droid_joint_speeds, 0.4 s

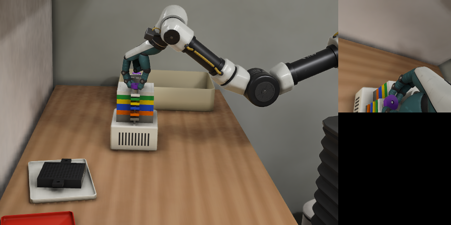R joints 64 2 67 -22 -96 31, 666 -317 205, 0 -1 -100, 76 -65 0, 18, tips 21 31 124, 22 65 125, 5 62 124, -10 42 56, -22 41 51. Torso joints 297. Base. Camera 948 1258 623, -23 -93 -30, -97 22 5

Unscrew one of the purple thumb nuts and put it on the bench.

[-0.02, 0.04, 0.08, 0.17, 0.00, -0.19, 0.97, -0.005, 0.000, -0.002, 0.000, 0.000, 0.000, 0.000, 0.000, 0.000, -0.002, 0.006, -0.003, -0.001, 0.002, -0.002, 0.000, 0.000, 0.000, 0.000]
